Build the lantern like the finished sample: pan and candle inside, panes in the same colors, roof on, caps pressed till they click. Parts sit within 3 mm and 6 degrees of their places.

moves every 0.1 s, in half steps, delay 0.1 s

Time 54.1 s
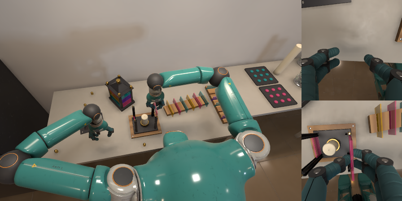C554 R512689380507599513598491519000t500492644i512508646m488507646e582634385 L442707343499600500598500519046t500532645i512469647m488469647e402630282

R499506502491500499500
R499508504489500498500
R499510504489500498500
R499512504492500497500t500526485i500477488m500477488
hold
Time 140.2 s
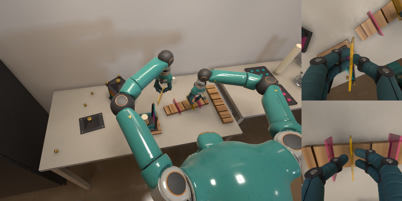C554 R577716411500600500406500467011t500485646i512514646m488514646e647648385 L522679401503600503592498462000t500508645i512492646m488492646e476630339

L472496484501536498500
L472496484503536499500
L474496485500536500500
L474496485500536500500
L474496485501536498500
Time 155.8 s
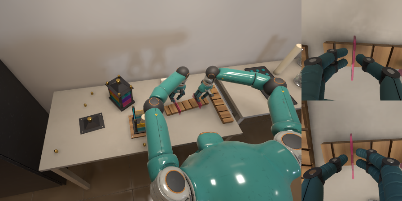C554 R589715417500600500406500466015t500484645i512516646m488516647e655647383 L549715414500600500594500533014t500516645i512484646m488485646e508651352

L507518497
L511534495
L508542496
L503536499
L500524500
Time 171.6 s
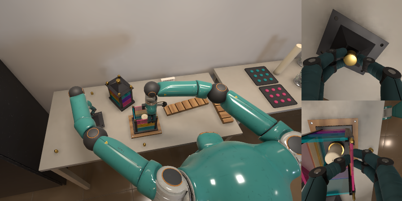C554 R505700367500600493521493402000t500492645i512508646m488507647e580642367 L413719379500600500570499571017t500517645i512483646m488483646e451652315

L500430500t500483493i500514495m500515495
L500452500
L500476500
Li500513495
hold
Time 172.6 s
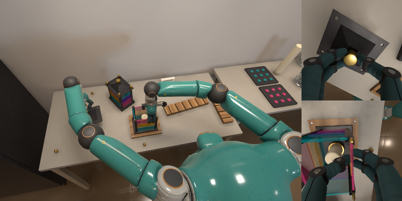C554 R505700367500600493521493402000t500491645i512508646m488508647e580642367 L413701379500600500570499571016t500517645i512484646m488483647e449644313

R501496498t500497500i500503500m500503500 L535424490498504499500
R501480498t500497500i500504500m500504500 L559428487497504501500
R502458501 L578444484497504501500
R509438508i500502500m500504500 L590460480500504500500e483472453
R519432518503500499500t500498500i500501500 L595470479500504500500
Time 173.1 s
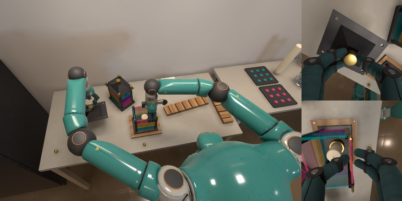C554 R505694367500600493521493402009t500487645i512513646m488512647e580639367 L428684376499600499573501568016t500517645i512484646m488483646e445636305

R542460538504500501500i500501500 L598474483498504499500
R562500558504500501500 L599476489498504499500
R569522573503502499500 L600476494499504497500
R562524577503500499500m500500499 L600474497498504499500
R547522584503500499500 L600472502498504499500
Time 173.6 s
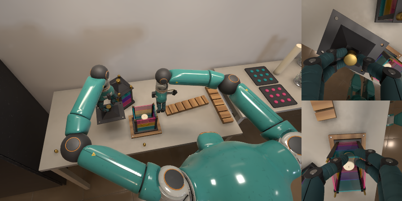C554 R519690380500600496520496402012t500485645i512514646m488515647e592635375 L454678372499600499576501565016t500517645i512484646m488483646e444632298

R534522590504500501500 L599472506498504499500
R522522589 L598474512498504499500
R515522587503500499500 L598476515498504499500
R508516568 L599474518500504500500e528486552
R506510545504500501500 L596478518500506500500e532486553
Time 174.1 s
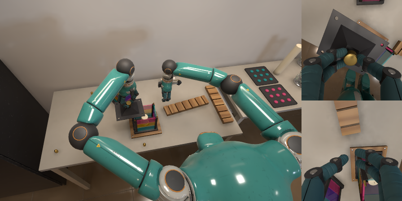C554 R526695403500600498520498402012t500485645i512514646m488514646e597639378 L480671374499600498578502562016t500517645i512484646m488483646e448630308

R503504524 L587498517e530496549
L572520514498504499500
L542538509498504499500
L515536503
L501522498
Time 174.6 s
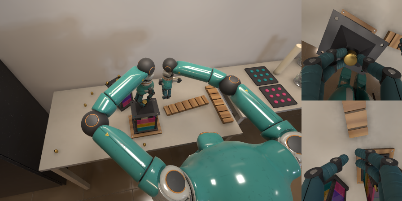C554 R527696408500600500520500402012t500485645i512514646m488514646e595640377 L498675377499600497580503559016t500517645i512484646m488483646e455630319

hold
hold
hold
L500508500
L500518500502502501500
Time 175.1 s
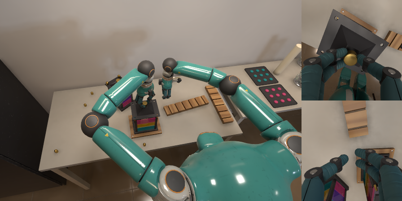C554 R527696408500600500520500402012t500485645i512514646m488514646e595639377 L499677377499600498580502559016t500517645i512484646m488483646e454631319

L500520500
L500514500
L500512500
L500512500
hold
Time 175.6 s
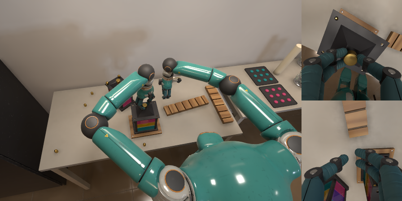C554 R527696408500600500520500402012t500485645i512514646m488514646e595639377 L498681377499600499581502559016t500517645i512484646m488483646e454633319

hold
hold
L500502500
L500508500
L500510500
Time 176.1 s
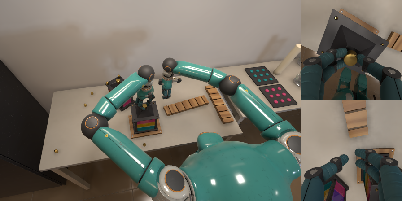C554 R527696408500600500520500402012t500485645i512514646m488514646e595639377 L498683377498600499581502559016t500517645i512484646m488483646e454634319

L502508501
hold
L501502498
hold
hold
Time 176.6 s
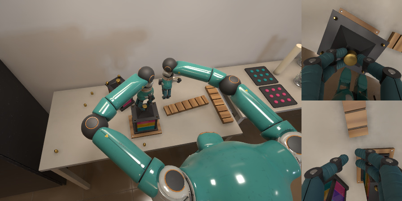C554 R527696408500600500520500402012t500485645i512514646m488514646e595639377 L498684377499600499581502559016t500517645i512484646m488483646e454635319

Lt500489496i500509497m500509497
Lt500496499i500503499m500503499
Lt500501500i500499500m500499500
Lt500502500i500498500m500498500
Lt500503500i500497500m500497500
L500500500t500504500i500496500m500496500
Lt500505500i500495500m500495500
Lm500497500
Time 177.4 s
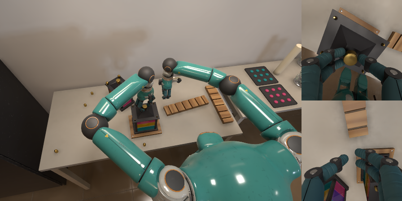C554 R527696407500600500520500402012t500485645i512514646m488514646e595639377 L499684377499600498581502559025t500521645i512479646m488479647e454635319

Li500498500m500498500
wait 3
L500496500t500501501
L500480493500498500500
L502468482500492500500
L506486451500482500500
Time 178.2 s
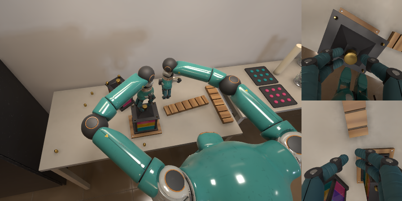C554 R527696408500600500520500402012t500485645i512514646m488514646e595639377 L499683376499600498581502559031t500525646i512477647m488476647e454634319

L509518417500472500500
L511542404501468498500
L513554408501468498500
L513566412500468500500
L510572420500466500500
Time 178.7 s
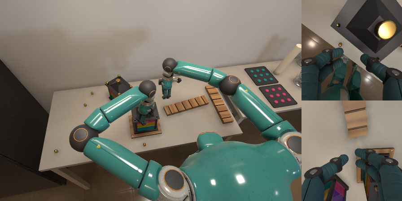C554 R527696407499600500520500402012t500485645i512514646m488514646e595639377 L501688357499600499564501577031t500525646i512477647m488476647e446634306

L502584436500464500500e482520459
L491596456500464500500
L483600479500466500500
L478594497501470498500
R500500500 L479574506501478498500
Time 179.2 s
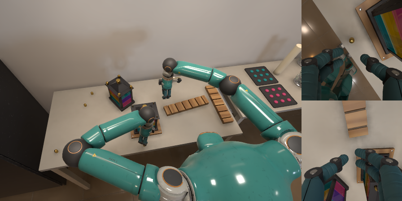C554 R527696407499600500520500402012t500485645i512514646m488514646e595639377 L500711342499600500537501593031t500525646i512477647m488476647e442642297

L485552504500486500500
L492526504
L498508503502498501500
hold
hold
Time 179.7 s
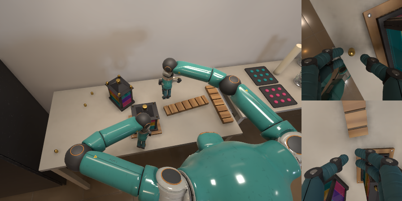C554 R527696407500600500520500402012t500485645i512514646m488514646e596639377 L497723343500600500525500597031t500525646i512477647m488476647e441648295

L507510500t500497500i500503500m500503500
L512522501t500494498i500504499m500504499
L509532501t500497500i500503500m500503500
L502534501t500494498i500504499m500504499
L500532500t500501500i500499500m500499500
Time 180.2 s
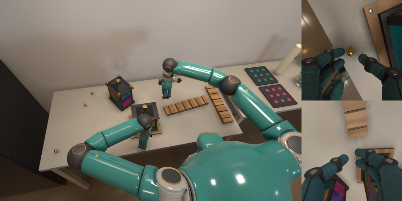C554 R527696407500600500520500402012t500485645i512514646m488514646e595639377 L499727343500600500525500597024t500521645i512480646m488479646e442651297

L500526500i500499500m500499500
L500516500t500503501i500499501m500499501
Lt500501501
hold
hold
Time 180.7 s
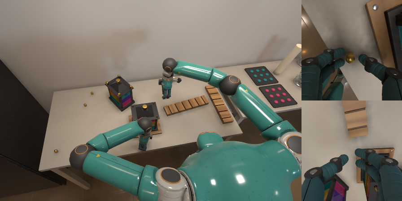C554 R527696407500600500520500402012t500485645i512514646m488514646e595639377 L499733343500600500525500597025t500522646i512480647m488479647e443654297

Lt500496500i500504500m500505500
Lt500495500i500505500m500506500
L500498500t500495500i500506500m500506500
L500498500498498499500t500495500i500506500m500506500
Lt500496499i500503499m500503499
L500500500500500500500t500489496i500509497m500509497
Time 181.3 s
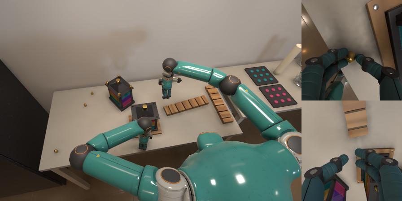C554 R527696407500600500520500402012t500485645i512514646m488514646e595639377 L499733343500600500524500597012t500515646i512486647m488486647e443654297

L500500500t500485493i500511495m500512495
L500496500t500487494i500510496m500511496
L500482500t500488495
L500462500t500489496
L500438500e495458497
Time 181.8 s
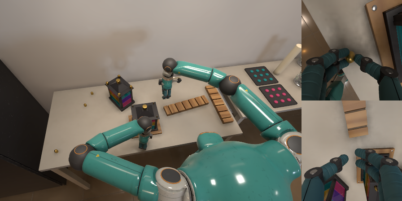C554 R527696407500600500520500402012t500485645i512514646m488514646e595639377 L499730343500600500525500597008t500513644i512488646m488488646e442654297

L502418501
L508408503t500490496m500509497
L518406502i500508497m500508497
L541418503t500491496
L566434505i500507497m500507497
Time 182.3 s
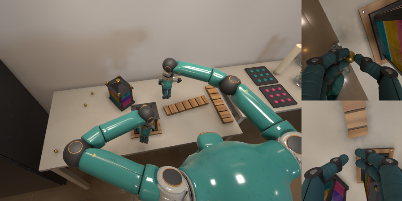C554 R527696407500600500520500402012t500485645i512514646m488514646e596639377 L501708343500600500525500597008t500513645i512488646m488488646e442642297

L579446514t500492496e534486578
L580454527t500492497i500507498e543486584
L558458550
L533458570t500490496i500508497m500508497
L509462580
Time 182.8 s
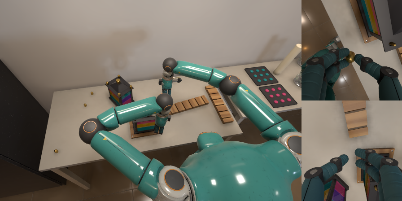C554 R527696408499600500520500402012t500485645i512514646m488514646e595639377 L519694351500600499525501597008t500513645i512488646m488488646e451638316

L493466579t500491496i500507497m500507497
L491476561
L492484541
L496492521
hold
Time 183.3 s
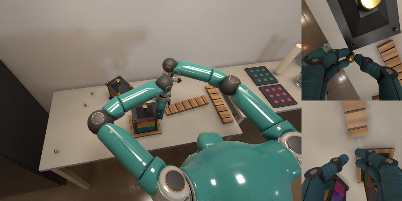C554 R527696407500600500520500402012t500485645i512514646m488514646e595639377 L519687367500600499525501597008t500513645i512488646m488488646e458636324

hold
L500500500
L499502502
L488512504
L479522506
L485524504
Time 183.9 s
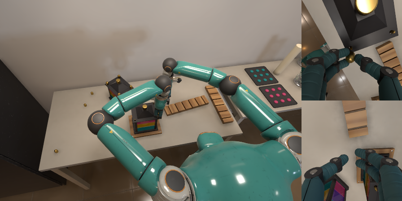C554 R527696407499600500520500402012t500485645i512514646m488514646e595639377 L517689368500600499525501597008t500513645i512488646m488488646e458636324

L494520501
L500518500502500501500
L500516500
L500510500
hold
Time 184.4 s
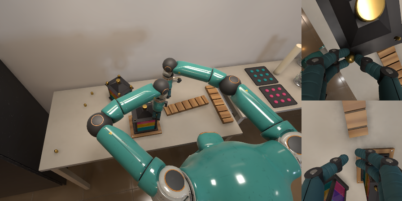C554 R527696407499600500520500402012t500485645i512514646m488514646e595639377 L516693369500600500525500597008t500513645i512488646m488488646e456639323

Lt500490496i500508497m500508497
Lt500489495
Lt500492497i500506498m500506498
L500502500t500497499i500502499m500502499
L500498500t500501500i500499500m500499500
L499490502t500502500i500498500m500498500
L499484502t500503500i500498500m500498500
L500486500t500502500
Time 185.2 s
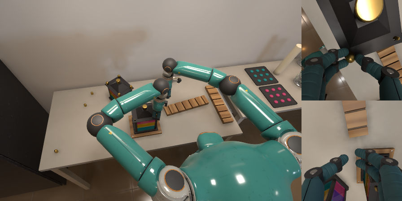C554 R527696407500600500520500402012t500485645i512514646m488514646e595639377 L515692369500600500525500597012t500515645i512486646m488487646e456639323

Li500499500m500499500
L500498500i500499500m500498500
Lt500501500i500498500
Lt500497500i500503500m500503500
Lt500496500
hold
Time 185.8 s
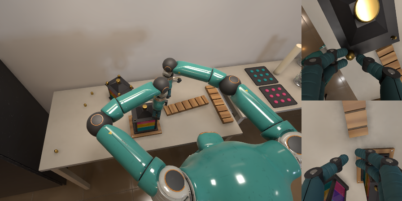C554 R527696407500600500520500402012t500485645i512514646m488514646e595639377 L515691369500600500525500597013t500516645i512485646m488486646e457638323

Lt500496500i500504500m500504500
Lt500497499i500502499m500502499
L498504499t500489495i500508497m500509497
L498508499t500484492i500512495m500512495
L500512500t500488495i500509497m500509497
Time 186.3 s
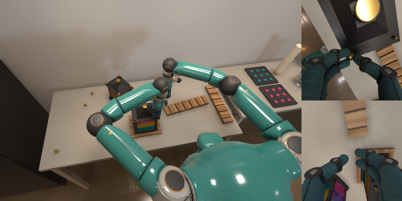C554 R527696407500600500520500402012t500485645i512514646m488514646e595639377 L515691369500600500525500597003t500510644i512490645m488490646e457638323

L499520502t500489495i500510496m500511496
L499526502i500512495m500512495
L500530500t500489495i500513494
L498532499t500488494i500512495
L498532499t500486494i500513495m500512495
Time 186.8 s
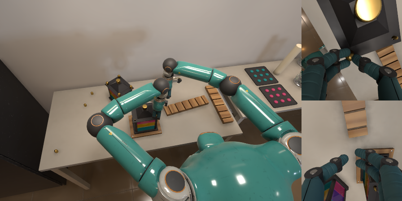C554 R527696407499600500520500402012t500485645i512514646m488514646e595639377 L516692369500600501525499597002t500509643i512489645m488490645e457638323

Lt500486493m500513495
Lt500485493i500514495
Lt500484492m500514494
Li500515494m500515494
Lt500483492i500516494
Lt500482491m500516493
L498528499t500486493i500513495m500512495
L498516499t500495498i500504499m500504499
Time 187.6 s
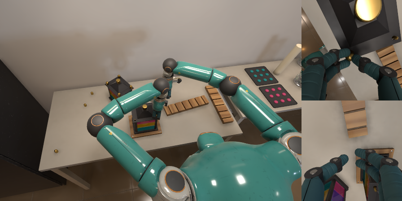C554 R527696407500600500520500402012t500485645i512514646m488514646e595640377 L516692369500600500525500597002t500508643i512489645m488490645e457638323

L498502499t500501500i500499500m500499500
L498496499t500502500i500498500m500498500
L498496499t500503500i500496500m500496500
L498498499t500503500i500496500m500496500
L500504500
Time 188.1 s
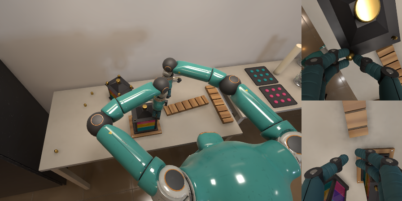C554 R527696408499600500520500402012t500485645i512514646m488514646e596639377 L515691369500600500525500597007t500511643i512487645m488487645e456638323

L500512500t500503501i500497501m500497501
L500516500t500505502i500497501m500497501
L500512500t500505502m500497501
Lt500504501
hold
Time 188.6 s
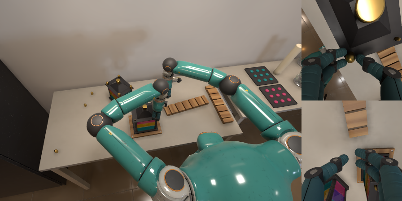C554 R527696407499600500520500402012t500485645i512514646m488514646e595639377 L515693369500600500525500597018t500518645i512483646m488483646e456639323

Li500499500m500499500
Lt500501500m500499500
Lt500501501
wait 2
Lm500499500
hold
L500502500
hold
Lt500495500i500504501m500504501
hold
Lt500495500i500504500m500505500
Lt500497499m500503499
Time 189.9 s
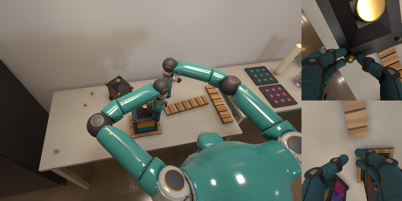C554 R527696407499600500520500402012t500485645i512514646m488514646e595639377 L515693369500600500525500597016t500516646i512484647m488483647e456639323

Lt500492497i500506498m500507498
Lt500492497i500506498m500506498
hold
Lt500494498i500504499
Lt500495498i500503499m500504499
Lm500503499
L500498500t500496499i500502499
L500496500t500497499i500501499m500502499
hold
L500496500t500497499
hold
Lt500496499i500503500m500503499
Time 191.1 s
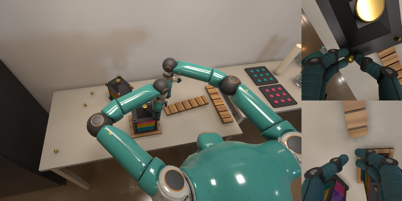C554 R527696407500600500520500402012t500485645i512514646m488514646e595639377 L515693369500600500525500597010t500514645i512487646m488486647e456639323

Lt500495498i500503499
R500492500 L500500500t500498499i500502499m500502499
R501476498 L500502500t500501500i500500499m500499500
R502452497 L500490500t500502500i500498500m500498500
R502434497 L500466500t500503500i500497500m500497500
R504424498 L500438500t500504500i500496500m500496500
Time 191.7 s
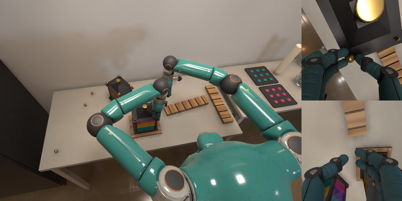C554 R527691407499600500520500402012t500485645i512514646m488514646e596636377 L515692369500600500525500597012t500515646i512486646m488485647e456639323

R504422498 L500418500t500504500m500497500
R502434497 L500420500
R502452497 L500436500498500499500
R501472498 L500460500e503474499
Li500499501
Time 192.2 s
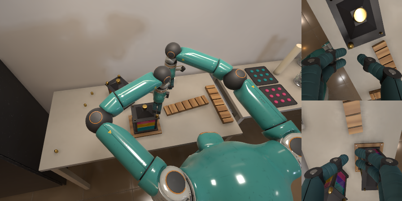C554 R528673406499600500520500402012t500485645i512514646m488514646e595627375 L515674369500600500525500597020t500519646i512482646m488482647e458630323

R500498500
hold
L500498500
hold
hold
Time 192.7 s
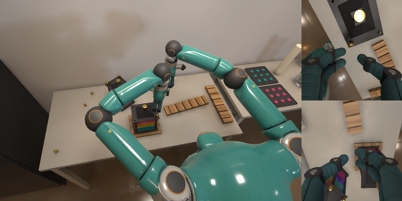C554 R528671406500600500520500402012t500485645i512514646m488514646e595626375 L515672369500600500525500597021t500519646i512481647m488482647e458628323

R502502501
L500498500
hold
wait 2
B500501500
B502504500
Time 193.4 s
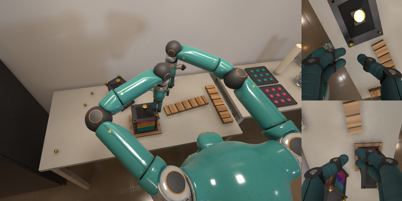C554 R528671406500600500520500402012t500485645i512514646m488514646e595626375 L515671369500600500525500597021t500519646i512481647m488482647e458628323

B503508500
B505513500
L497502501 B507517500
B509521500
B510525501
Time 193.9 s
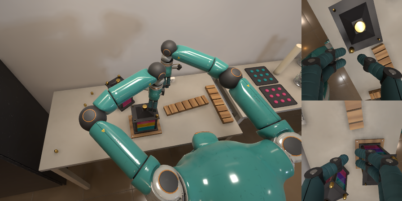C554 R521671407499600500520500402012t500485645i512514646m488514646e590626376 L509671369500600500525500597021t500519646i512481647m488482647e453628323

B511528501
B512530500
B513533500
B514535501
B514536501
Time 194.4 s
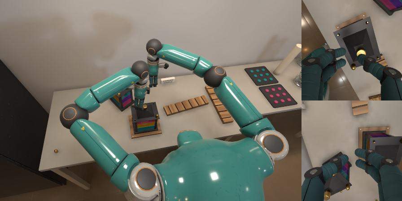C554 R504671408499600500520500402012t500485645i512514646m488514646e573626377 L491671371500600500525500597021t500519646i512481647m488482647e436628325

B515537500
B515538500
B515539501
B515538501
B514537500
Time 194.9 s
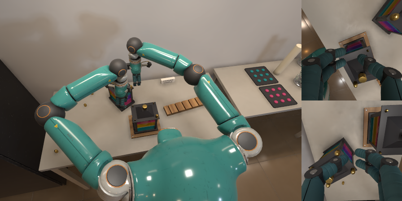C554 R482671410500600500521500402012t500485645i512514646m488514646e551626379 L469671373500600500524500597021t500519646i512481647m488482647e414628326

B514535500
B513533500
B512531501
B511528501
B510524500
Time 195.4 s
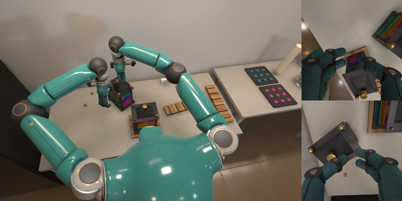C554 R462671412500600500521500402012t500485645i512514646m488514646e531626381 L449671374500600500524500597021t500519646i512481647m488482647e394628328

B509521500
B507517500
B505513500
B503509500
hold
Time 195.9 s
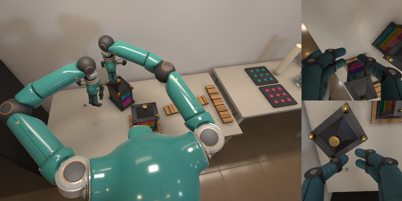C554 R451671413500600500521500402012t500485645i512514646m488514646e520626382 L439672375500600500524500597021t500519646i512481647m488482647e383628329

hold
hold
hold
hold
L496502502
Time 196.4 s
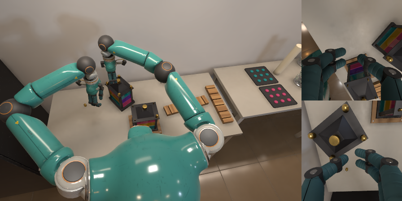C554 R451671413500600500521500402012t500485645i512514646m488514646e519626382 L439671375500600500524500597021t500519646i512481647m488482647e382628329

L488514511500504500500t500502500i500498500m500498500
L477530521500510500500
L459550533500514500500t500502500
L447562544500518500500
L440570547500520500500
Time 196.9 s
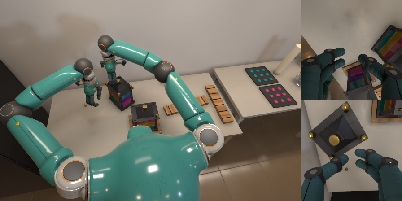C554 R451671413500600500521500402012t500485645i512514646m488514646e519626382 L432679381500600499532500595024t500521646i512479647m488480647e381631328

L441570549500520500500
L441570549502520501500
L441570549502522501500
L440570551502522501500
L440572551502522501500
